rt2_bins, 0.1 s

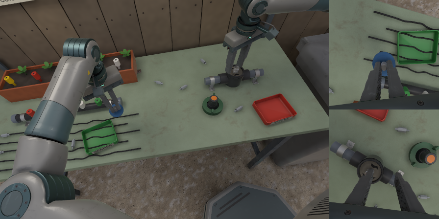R 597 -165 135, -1 0 -100, 0 100 0, 48. L 686 319 139, 0 0 -100, 0 100 0, 13. Base. Camera 250 300 706, 49 -20 -85, -50 -86 -9

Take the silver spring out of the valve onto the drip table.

0 130 124 120 128 128 128 160 129 109 128 128 128 128 233 128 128 128
